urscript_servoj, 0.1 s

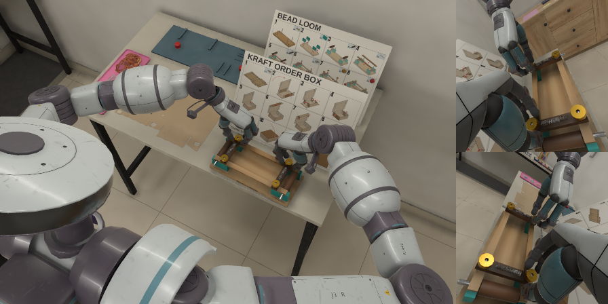R joints 72 57 -71 103 92 -52 -39, 634 -203 899, 1 0 -100, 27 96 0, 28, tips 21 34 153, 34 82 155, 9 83 154. L joints 69 35 -66 100 75 -61 -24, 643 -9 900, -1 0 -100, -21 98 0, 28, tips 22 -34 153, 34 -81 154, 8 -82 154. Torso joints 525. Base. Camera -41 -398 2068, 45 28 -85, 47 -88 -5
servoj([1.2535, 1.0023, -1.2454, 1.7948, 1.6105, -0.9158, -0.6876]) # right
rq_move(194) # right
set_thumb([0.021, 0.034, 0.153]) # right
set_index([0.034, 0.082, 0.155]) # right
set_middle([0.009, 0.083, 0.154]) # right
servoj([1.2088, 0.6164, -1.1594, 1.7437, 1.3139, -1.0599, -0.4135]) # left
rq_move(196) # left
set_thumb([0.022, -0.034, 0.153]) # left
set_index([0.034, -0.081, 0.154]) # left
set_middle([0.008, -0.082, 0.154]) # left
set_torso([0.525])
set_base([0.000, 0.000, 0.0000])

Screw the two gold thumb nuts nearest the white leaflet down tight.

servoj([1.2891, 0.9321, -1.2446, 1.6755, 1.7980, -1.1184, -1.1086]) # right
rq_move(195) # right
set_thumb([0.021, 0.033, 0.153]) # right
set_middle([0.009, 0.082, 0.155]) # right
servoj([1.1056, 0.6159, -1.0741, 1.8538, 0.9796, -1.0884, 0.0454]) # left
rq_move(195) # left
set_thumb([0.022, -0.033, 0.153]) # left
set_index([0.034, -0.082, 0.154]) # left
set_middle([0.008, -0.083, 0.154]) # left
set_base([0.000, 0.000, 0.0001])
